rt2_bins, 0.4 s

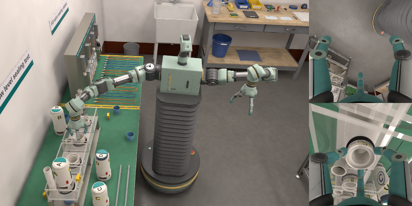R 501 -610 175, 0 0 -100, 16 99 0, 68, tips 0 -42 144, 37 21 145, -36 21 144. L 304 399 390, 0 0 -100, -26 -97 0, 142, tips 0 82 147, 71 -41 147, -71 -41 147. Base. Camera 1675 -80 1447, -78 -4 -63, -9 99 5

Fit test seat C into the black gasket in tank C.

0 128 128 122 128 128 128 160 128 128 128 128 128 128 128 128 128 128 128 128 128 128 128 0 128 128 128 128 128 128 128 128 128 128 128 128
